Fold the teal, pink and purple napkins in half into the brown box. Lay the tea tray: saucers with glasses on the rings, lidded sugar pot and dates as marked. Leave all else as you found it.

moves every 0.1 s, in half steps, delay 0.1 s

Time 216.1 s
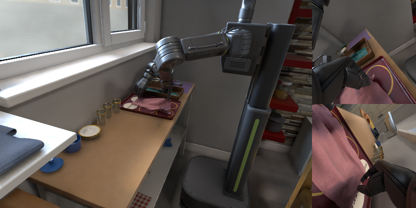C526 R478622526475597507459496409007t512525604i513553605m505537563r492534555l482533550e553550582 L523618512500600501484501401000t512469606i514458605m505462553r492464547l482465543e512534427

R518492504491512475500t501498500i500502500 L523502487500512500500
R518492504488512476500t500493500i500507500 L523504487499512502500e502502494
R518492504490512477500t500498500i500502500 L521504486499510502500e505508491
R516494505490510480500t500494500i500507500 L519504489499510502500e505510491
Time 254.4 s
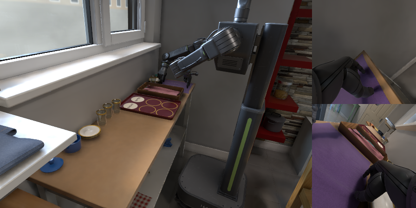C526 R518628619498600499466498406027t512512604i512567606m505537563r492534555l482532550e584552615 L567628602500600500466500406028t512488605i512434605m506463563r492467556l482467550e535570511

R501500496
hold
hold
L501498496
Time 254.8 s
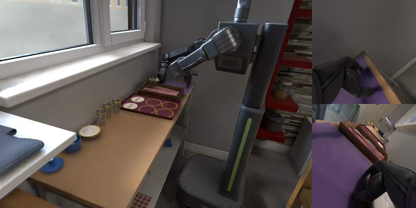C526 R518629619498600499465498406027t512512604i512567606m505537563r492534555l482532550e584552615 L568628602500600500466500406028t512488605i512434605m506463563r492467556l482467550e535570511

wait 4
R502500497
R502504497
R502506497
R501506498
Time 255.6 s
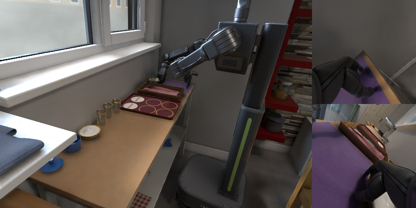C526 R518629619498600499465498406027t512512604i512567606m505537563r492534555l482532550e584552615 L568628601500600500466500406028t512488605i512434605m506463563r492467556l482467550e535571511

Rt501500500
hold
hold
hold
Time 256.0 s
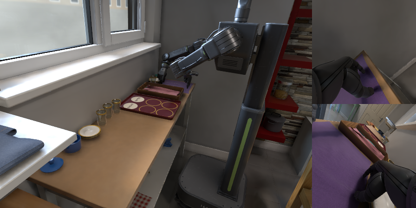C526 R518629619498600500465499406027t513512604i513567606m505537563r492534555l482532550e583552615 L568628601500600500466500406028t512488605i512434605m506463563r492467556l482467550e535571511

R502504497i500499500
Rt500505501i500495500
hold
Rt500505500i500494500
Rt500505500i500494500
R502504494t500506500i500494500
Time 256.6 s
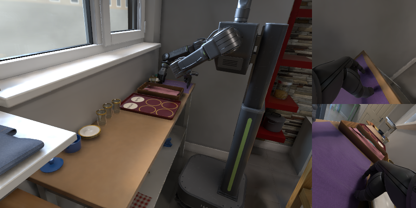C526 R518629620498600500465499406022t513514605i513560606m505537563r492534555l482532550e583552615 L568628601500600500466500406028t512488605i512434605m506463563r492467556l482467550e535571511

Ri500494500
Rt500501500i500493500
Ri500493499
R502502497i501493499
